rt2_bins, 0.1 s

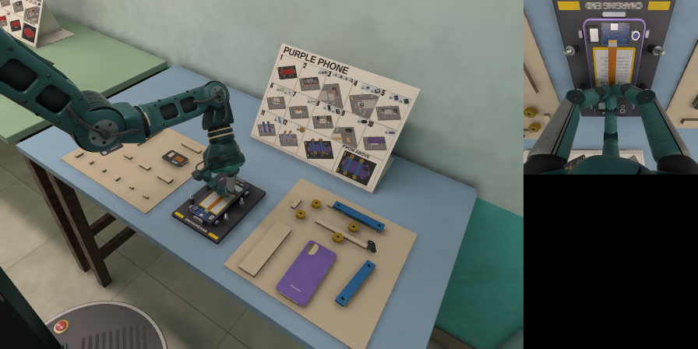R 489 116 45, 0 0 -100, -16 99 0, 1, tips 0 -8 153, 8 5 153, -8 5 153. Base. Camera 354 -531 719, 25 69 -68, 96 -29 6

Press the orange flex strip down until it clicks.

0 127 127 126 128 128 128 254 128 129 127 127 127 128 129 127 128 128 128 128
